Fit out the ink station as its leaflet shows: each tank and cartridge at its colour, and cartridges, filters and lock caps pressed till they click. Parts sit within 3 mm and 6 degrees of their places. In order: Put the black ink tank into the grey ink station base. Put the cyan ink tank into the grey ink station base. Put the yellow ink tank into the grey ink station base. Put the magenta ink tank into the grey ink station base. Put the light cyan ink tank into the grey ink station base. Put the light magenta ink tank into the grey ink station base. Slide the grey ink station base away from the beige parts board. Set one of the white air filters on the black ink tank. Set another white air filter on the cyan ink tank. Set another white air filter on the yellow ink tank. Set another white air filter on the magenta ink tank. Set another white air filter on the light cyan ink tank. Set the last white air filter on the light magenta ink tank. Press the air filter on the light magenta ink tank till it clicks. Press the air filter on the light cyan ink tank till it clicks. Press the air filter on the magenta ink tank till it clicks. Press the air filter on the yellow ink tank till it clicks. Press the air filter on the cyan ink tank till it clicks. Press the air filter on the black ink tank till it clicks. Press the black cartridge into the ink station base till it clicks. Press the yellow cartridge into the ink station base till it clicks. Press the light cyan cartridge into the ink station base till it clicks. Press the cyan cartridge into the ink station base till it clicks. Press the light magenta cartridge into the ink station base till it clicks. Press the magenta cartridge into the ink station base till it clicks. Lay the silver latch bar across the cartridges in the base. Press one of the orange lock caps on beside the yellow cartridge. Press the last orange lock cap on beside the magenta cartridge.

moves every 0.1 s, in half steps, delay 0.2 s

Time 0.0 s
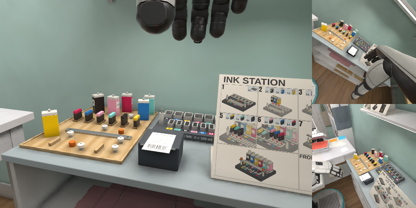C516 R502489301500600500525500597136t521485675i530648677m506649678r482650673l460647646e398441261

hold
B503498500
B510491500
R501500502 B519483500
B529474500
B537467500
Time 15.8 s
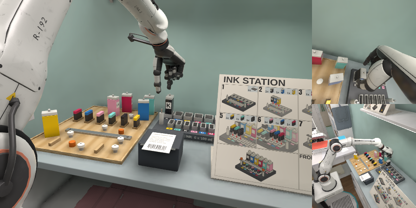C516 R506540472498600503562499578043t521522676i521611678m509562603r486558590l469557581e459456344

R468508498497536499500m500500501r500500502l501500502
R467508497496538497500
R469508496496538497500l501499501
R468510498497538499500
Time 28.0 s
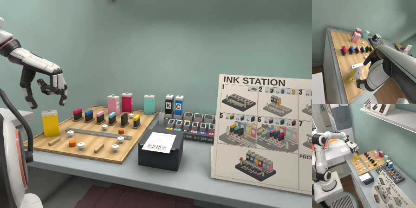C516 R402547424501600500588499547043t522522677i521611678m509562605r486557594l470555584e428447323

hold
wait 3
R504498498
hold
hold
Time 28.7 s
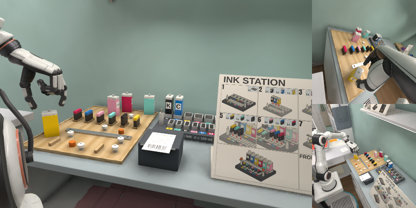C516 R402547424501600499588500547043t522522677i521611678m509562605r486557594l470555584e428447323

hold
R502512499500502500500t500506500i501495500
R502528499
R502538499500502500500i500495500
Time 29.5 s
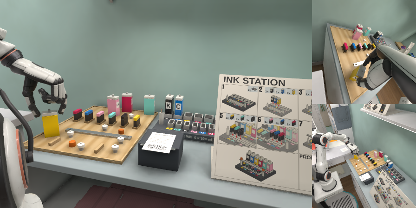C516 R402557424501600499589500546031t522530677i522603678m509562605r486557594l470555584e425448326

R502510499t500504500i500495500
R503504496t500499500i499500500
R503498496t500503499i500496499
R507480501t500507498i500492498m500500496r500501496l500501497
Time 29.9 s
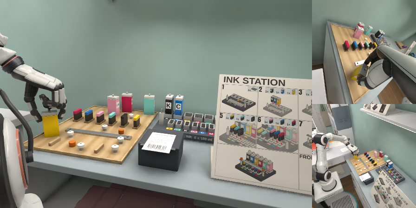C516 R402559424501600499589500546028t521532677i522601678m509562605r486557594l470555584e425449327

R518464504500498500500t500510498i501489498r500500496l501500496
R544456511500492500500m500500495r500500496l501501496
R569460521498486501500t500510498m500500495r500500496l501501496
R588464527500484500500r500500496
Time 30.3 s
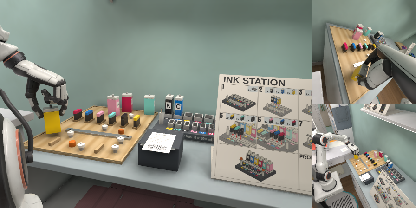C516 R407554425501600499588500548027t521533676i521599678m509562601r486557590l470556581e428447324

R598468529502484499500m500500496r500501496l500501497
R603470531502482499500t501510499m500500496r499501496l500501497
R603472531502482499500
R602472529502482499500m500500496r499501496l500501497
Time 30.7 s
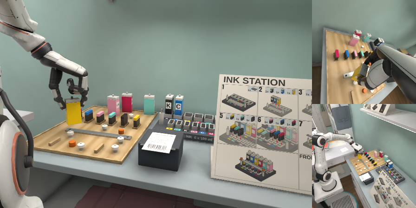C516 R425548431501600498582500558027t521533676i521599678m509562596r486558585l470557577e435445320

R602470529502482499500m500500496l500501497
R602470529502484499500
R603470531504484498500m500501497r500502498l500501498
R601472532504482498500
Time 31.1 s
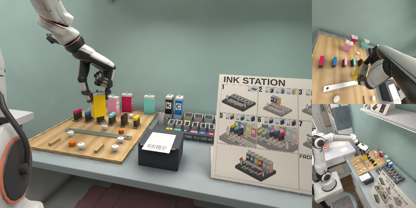C516 R449542439500600498572501570027t521533677i521599678m509562590r486559581l469559573e442443316

R601470532502482499500
R603470531502482499500
R603470531504484498500
R603470531504484500500
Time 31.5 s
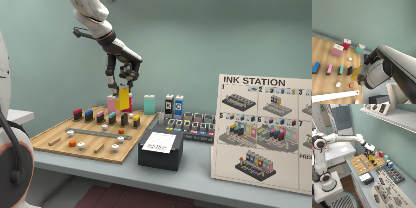C516 R471536445500600498561501579027t521533677i521599678m509563589r486560580l469559572e447444318

R603470531503482501500
R601472532502482499500
R603472531504482498500
R603472531504484498500
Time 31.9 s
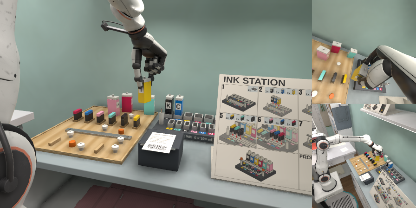C516 R491531451500600498551502586027t521533677i521599678m509563589r486560580l469559572e451445323

R600472530502484499500
R601474532502482499500
R603480531504482500500
R595500528503484501500
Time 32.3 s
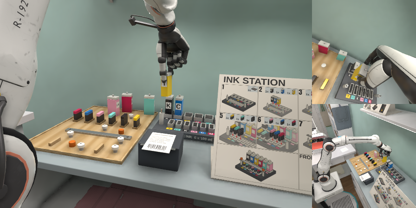C516 R516525459501600498537501593027t521533677i521599678m509563589r486560580l469559572e463452335

R582524525502486499500
R561554518502490499500
R539574511504494498500
R521578505
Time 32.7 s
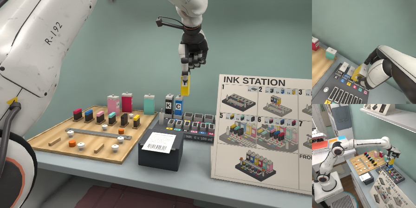C516 R534530465500600498526502596027t521533677i521599678m509563589r486560580l469559572e475462345

R507566501
R502550499502500499500
R499532498
R499514498
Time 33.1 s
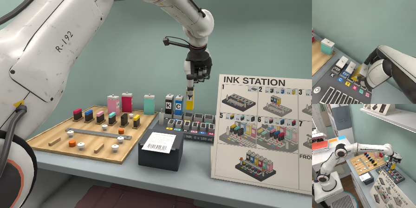C516 R537545466501600499525500597027t521533677i521599678m509563589r486560580l469559572e478465347

hold
hold
hold
hold
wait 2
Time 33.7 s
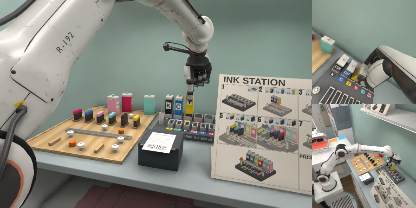C516 R537547466501600500525500597027t521533677i521599678m509563589r486560580l469559572e478465347

R496498497
hold
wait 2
R500500500501500506500
R502504499504500512500
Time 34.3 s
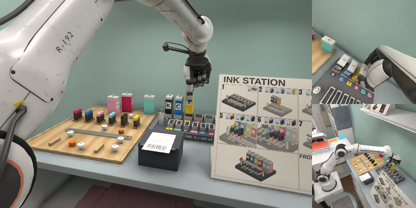C516 R537547466501600500525500597027t521533677i521599678m509563589r486560580l469559572e478465347

R504506498
hold
R497498499
R497500499
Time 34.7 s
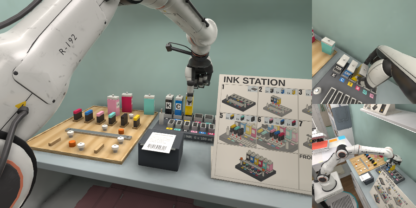C516 R537548466496600501525500597027t521533677i521599678m509563589r486560580l469559572e479466348

R499506498
R499510498
R499514498
R498516496
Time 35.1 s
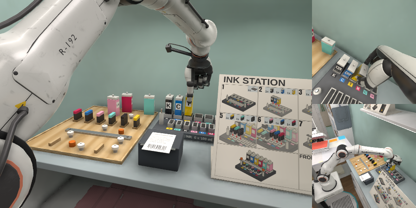C516 R537550466496600501525500597027t521533677i521599678m509563589r486560580l469559572e480466348

R498516496
R499510498
R499504498
R499500498
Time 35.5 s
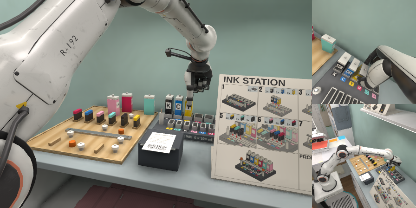C516 R537553466496600501525500597027t521533677i521599678m509563589r486560580l469559572e480467348

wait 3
Rt500505499i501495499
Rt501500500i500499500
R499496498t500499500i500501500
R497492499t500498500i500502500
R496470500501502502500t500498500i500502500
R490448503501506502500t500497500i500503500
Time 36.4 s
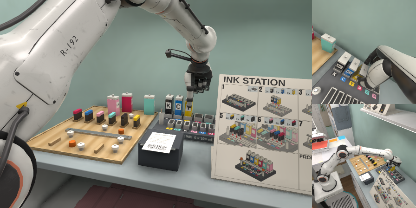C516 R537554466496600501525500597030t521531677i521601678m509563589r486560580l469559572e480467348

R477438507501512502500t500493500i500508500m500499506r500500504l501498504
R460446514502520504500t500492500i500509500m500499508r500498505l500498504
R447464520503528505500m500499508r500496506l501497508
R438480523501532506500m499500509r500498507l500499505
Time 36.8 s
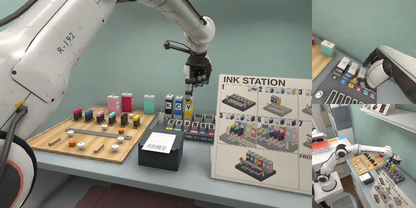C516 R533543468494600503532499595037t521526677i521607678m509562592r486560582l469558574e476463347

R436490524503532505500m499500508r500499506l501499503
R436496524505534506500m500500507r500500506l501500502
R436500524505534506500r500500503l501500502
R436502524505532504500r500500503l500500502
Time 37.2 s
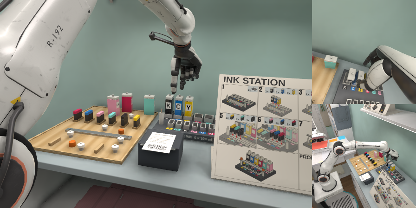C516 R520540474490599507554499584044t521522677i521611678m508562603r486557590l469556580e468460346

R436504524505532504500l500500503
R434504525505534506500
R434504525505534506500
R435506522506534504500l501499501
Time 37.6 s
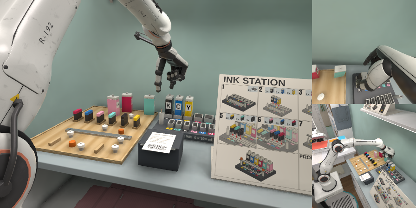C516 R508540479488598513571499570044t521521677i521611678m509562605r486557593l469556583e462459347

R431506524506536504500
R431506524506536504500
R432506525506534504500
R434508525506534504500
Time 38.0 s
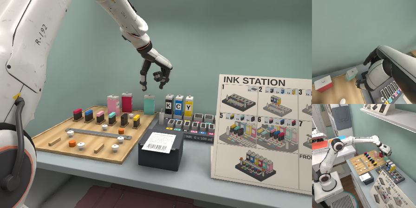C516 R492542486489597522589499545044t521521677i521611678m509562605r486557594l470555585e453461353

R433508523508534503500
R433508523507534501500
R431508524507534501500
R438508523507532501500
